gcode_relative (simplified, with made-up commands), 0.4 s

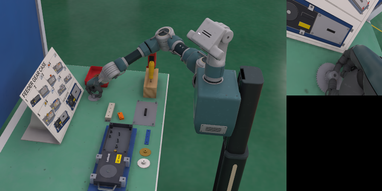R 618 -339 8, 1 0 -100, 91 -42 1, 6, tips 18 31 107, 18 61 108, 6 43 74, -10 40 66, -21 39 60. Base. Camera 220 1228 1236, 7 -79 -60, -99 -11 3

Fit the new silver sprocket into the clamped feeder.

G91 G1 X0.0 Y0.0 Z0.0 A0.0 B0.0 C0.0 S0.0
M100 (thumb) 0.0 7.0 -3.2
M100 (index) 1.1 -4.2 -3.0
M100 (middle) 0.0 -0.8 -2.6
M100 (ring) 0.0 -0.5 -3.1
M100 (little) 1.1 -0.4 -2.8
